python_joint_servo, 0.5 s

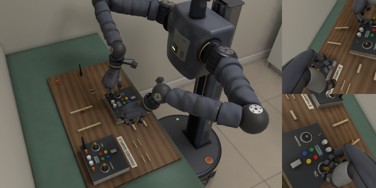R joints 102 31 -111 120 74 -64 67, 424 -54 73, -28 -14 -95, 85 42 -31, 17, tips 15 31 124, 23 63 125, 6 63 125, -10 40 66, -22 40 59. L joints 103 72 -104 128 77 -51 25, 456 214 139, 1 0 -100, -81 59 0, 23, tips 15 -28 125, 23 -66 126, 7 -66 125, -10 -40 66, -22 -39 60. Torso joints 633. Base. Camera 764 894 1018, -32 -64 -69, -90 44 1
right.servo_j([1.782, 0.534, -1.945, 2.086, 1.284, -1.110, 1.177])
right.gripper.move(0.017)
right.move_thumb(0.015, 0.031, 0.124)
right.move_index(0.023, 0.063, 0.125)
right.move_middle(0.006, 0.063, 0.125)
right.move_ring(-0.010, 0.040, 0.066)
right.move_little(-0.022, 0.040, 0.059)
left.servo_j([1.796, 1.253, -1.821, 2.238, 1.337, -0.897, 0.440])
left.gripper.move(0.023)
left.move_thumb(0.015, -0.028, 0.125)
left.move_index(0.023, -0.066, 0.126)
left.move_middle(0.007, -0.066, 0.125)
left.move_ring(-0.010, -0.040, 0.066)
left.move_little(-0.022, -0.039, 0.060)
torso.move(0.633)
base.move(0.000, 0.000, 0.000)

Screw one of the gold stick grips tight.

right.servo_j([1.725, 0.557, -1.887, 1.957, 1.661, -0.978, -0.167])
right.gripper.move(0.018)
right.move_thumb(0.015, 0.030, 0.124)
right.move_little(-0.021, 0.040, 0.059)
left.move_middle(0.007, -0.067, 0.125)
left.move_little(-0.021, -0.039, 0.060)
